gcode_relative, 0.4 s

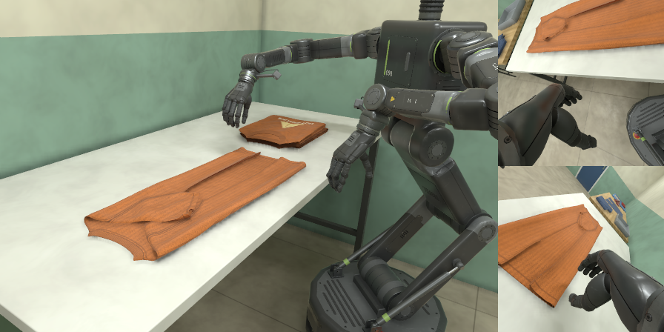R 528 -200 127, 7 -1 -100, 57 82 3, 50, tips 15 14 124, 21 79 125, 4 79 125, -13 80 122, -28 81 109. L 294 220 76, -28 0 -96, -96 0 28, 83, tips 15 3 124, 21 -96 125, 4 -95 125, -13 -97 122, -28 -97 106. Base. Camera 760 1086 481, -19 -91 -37, -98 19 3

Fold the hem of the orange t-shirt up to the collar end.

T1 G91 G1 X-9.6 Y-2.3 Z0.3 A0.4 B3.3 C0.4 S50.2
T2 G91 G1 X0.0 Y0.0 Z0.0 A0.0 B0.0 C0.0 S83.0
